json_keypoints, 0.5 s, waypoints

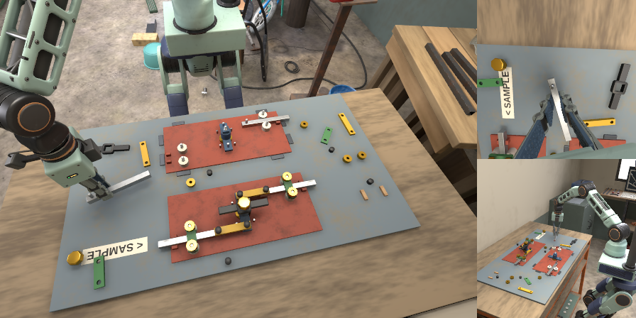R 564 -296 68, 1 -1 -100, -95 -31 -1, 15. Base. Camera 863 -27 615, -51 12 -85, 20 98 2
{"arm": {"points": [562.7, -294.9, 187.9, 580.6, -290.5, 68.0, 547.0, -301.6, 67.8]}, "base": [0.0, 0.0, 0.000]}

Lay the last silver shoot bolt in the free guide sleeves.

{"arm": {"points": [530.3, -214.4, 218.9, 533.7, -201.7, 98.9, 527.4, -227.1, 98.9]}, "base": [0.0, 0.1, 0.000]}
